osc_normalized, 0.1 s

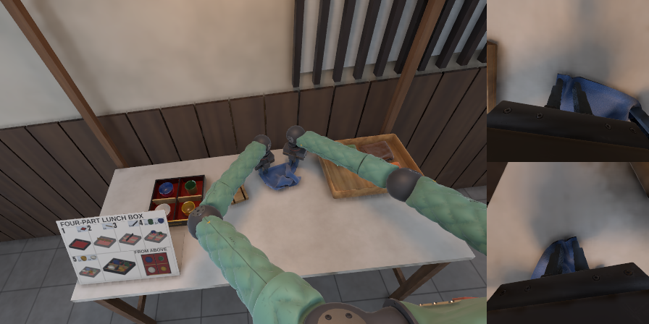R 956 141 816, 0 0 -100, -54 -84 0, 19. L 921 307 816, 0 0 -100, 43 -90 0, 20. Base. Camera 46 353 1878, 67 4 -74, -6 -99 -10

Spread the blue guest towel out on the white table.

[0.000, 0.000, 0.000, 0.000, 0.000, 0.000, 0.73, 0.001, -0.001, 0.003, 0.000, 0.000, 0.000, 0.64, 0.000, 0.000, 0.000]
